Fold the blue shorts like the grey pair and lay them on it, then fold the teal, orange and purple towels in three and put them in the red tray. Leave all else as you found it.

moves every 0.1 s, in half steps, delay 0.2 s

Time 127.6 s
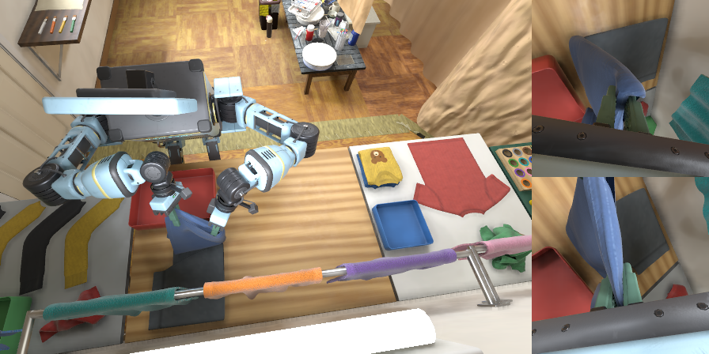C564 R432707305513586450479453414008e349669324 L461707298467586461480454414013e534678371

R497526477496496500500 L498528480496496500500
R496522479497496501500 L498524483496498500500
R496520479497498501500 L498520483497498501500
R497516482497498501500 L500518484497498501500
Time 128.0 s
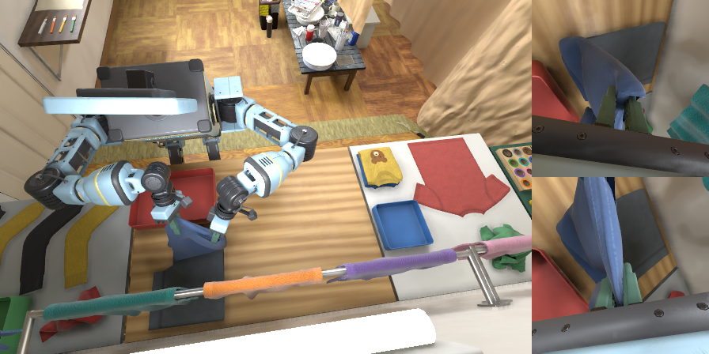C564 R431713300514585449482451415008e347673322 L460713294468585458482451415013e534681369

R497514485497498501500 L502516485497496501500
R499512486497498501500 L501514487
R498510487497498501500 L502512489498498499500
R499506490 L501508491
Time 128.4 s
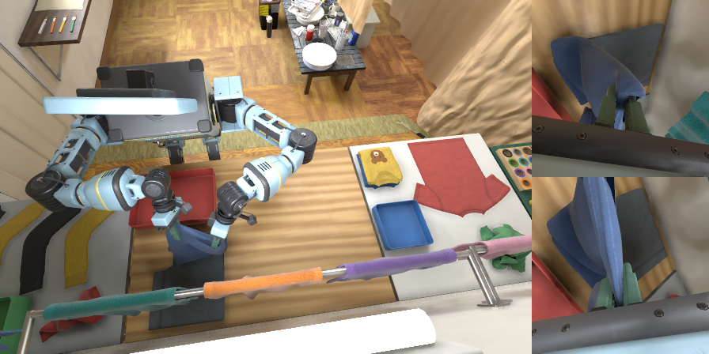C564 R431717296514584448484450415008e346675322 L460717290468584456484449415013e533683368

R499504495 L501506494498498499500
R499502497
hold
L500500500
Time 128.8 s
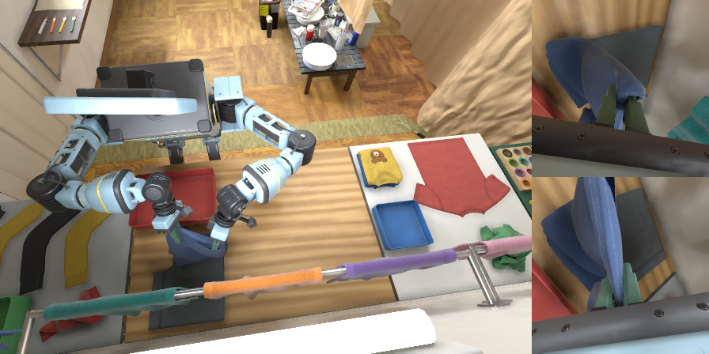C564 R431719294515584447484449415008e345677321 L460718289469584455485449416013e533684367

hold
hold
hold
hold
R499500497498498499500 L501502498
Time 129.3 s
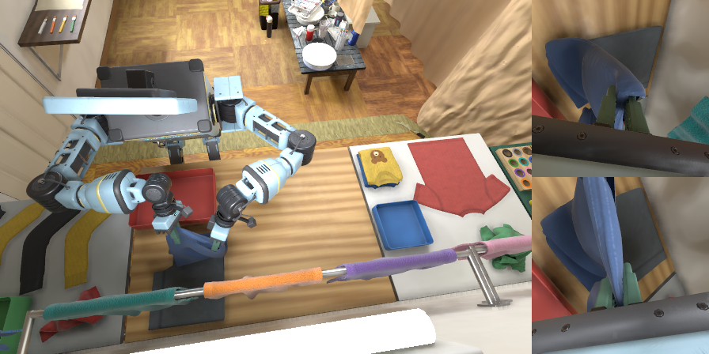C564 R431719294515584447484449415008e345677321 L460718289469584455485449416013e532684367

R497504494 L500506496
R496510491497500501500 L499510490497498501500
R495512488497500501500 L498514487
R496514486497498501500 L499516486497498501500
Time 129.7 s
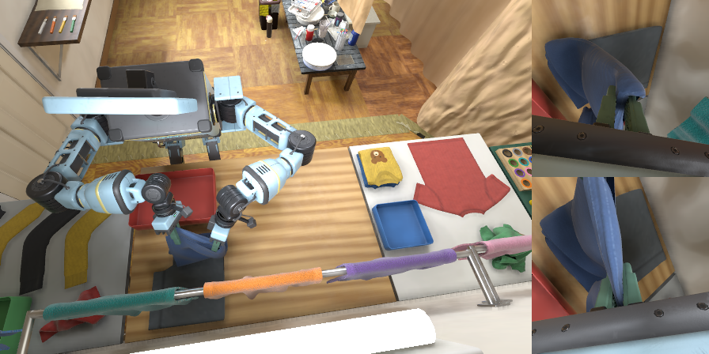C564 R430719293515583447485449416008e345677321 L460719288469583455485448416013e532685366

R495516481497498501500 L498518483496498500500e496502495
R494520478495498501500 L498520480496498500500
R493522475495498501500 L497522477496498500500
R494524474496496500500 L497526477496496500500
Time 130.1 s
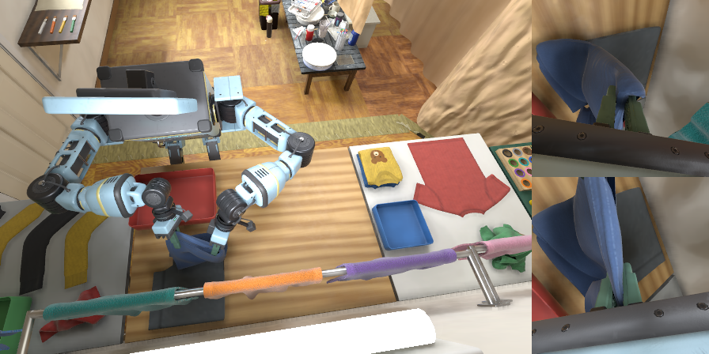C564 R430722290515582445486447416008e344679321 L459722285469582452486446417013e532686365

R494524471496496500500 L496526475496496500500
R494524471495498501500 L497524473496496500500
R493524473495498501500 L497524473496498500500
R493524473496496500500 L496524475496498500500
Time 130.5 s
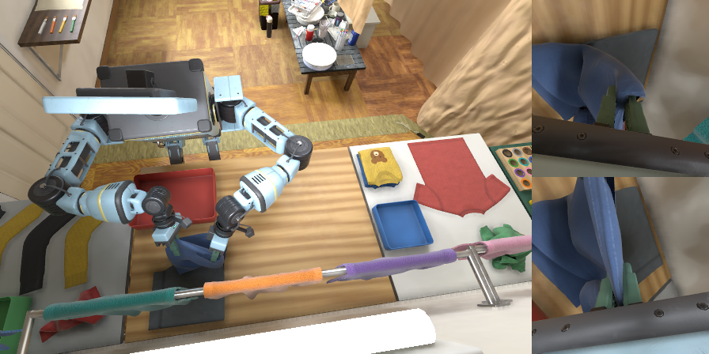C564 R429727285516580443488444418008e342682320 L458727280470581449488444418013e530688363

R492522470496496500500 L496524475495496501500
R492522470495498501500 L497524473495496501500
R494522471495498501500 L497524473494496499500
R493522468496496500500 L497522473494496499500
